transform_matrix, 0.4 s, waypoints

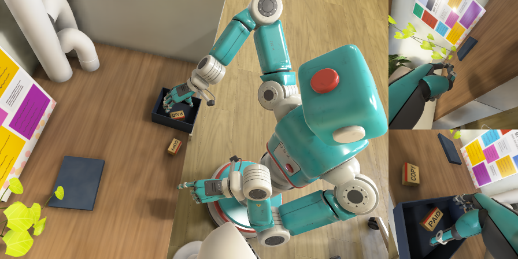R 301 -289 75, 0 1 -100, 98 -21 0, 63, tips 10 -9 81, 14 69 82, 3 69 83, -8 68 80, -18 67 68. L 390 -36 106, 28 -13 -95, -86 41 -31, 0, tips 22 -52 62, 19 -73 80, 4 -26 42, -6 -25 39, -15 -25 36. Camera 537 60 725, -33 -35 -88, -87 48 13
right matrix: 0.208 0.978 0.002 0.301 0.978 -0.208 0.006 -0.289 0.006 0.001 -1.000 0.075; gripper: 0.063; thumb: 0.010 -0.009 0.081; index: 0.014 0.069 0.082; middle: 0.003 0.069 0.083; ring: -0.008 0.068 0.080; little: -0.018 0.067 0.068
left matrix: -0.426 -0.861 0.277 0.390 -0.905 0.405 -0.130 -0.036 0.000 -0.306 -0.952 0.106; gripper: 0.000; thumb: 0.022 -0.052 0.062; index: 0.019 -0.073 0.080; middle: 0.004 -0.026 0.042; ring: -0.006 -0.025 0.039; little: -0.015 -0.025 0.036

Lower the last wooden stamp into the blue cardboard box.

right matrix: -0.022 1.000 0.010 0.309 0.997 0.021 0.069 -0.278 0.069 0.011 -0.998 0.087; thumb: 0.010 -0.008 0.081; index: 0.014 0.070 0.082; middle: 0.003 0.070 0.083; ring: -0.008 0.070 0.080; little: -0.018 0.068 0.068
left middle: 0.003 -0.027 0.042
